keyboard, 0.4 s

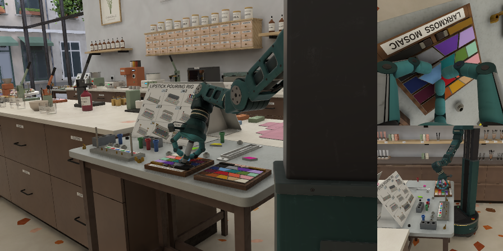R -36 328 1156, -38 90 22, 5 -22 97, 23, tips 0 -24 137, 11 6 132, -20 12 137. Base. Camera 362, -1 18 98, 100 5 0

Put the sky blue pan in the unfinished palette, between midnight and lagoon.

> d2 f1 e3 x15
